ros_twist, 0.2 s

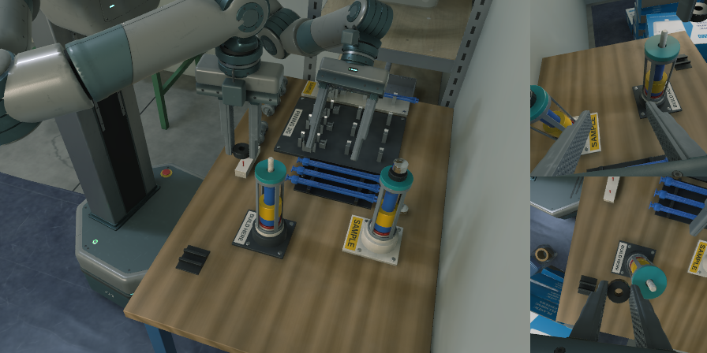R 599 -265 243, -1 0 -100, 95 30 -1, 31. L 716 -122 184, 10 -69 -72, -99 -14 0, 78. Camera 939 -780 787, -35 61 -71, 87 50 1

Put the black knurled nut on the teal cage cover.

right_twist: {linear: {x: 0.017, y: 0.002, z: 0.007}, angular: {x: -0.01, y: -0.03, z: 0.05}}
right_gripper: {position: 0.025}
left_twist: {linear: {x: 0.000, y: 0.000, z: 0.000}, angular: {x: 0.00, y: 0.00, z: 0.00}}
left_gripper: {position: 0.078}
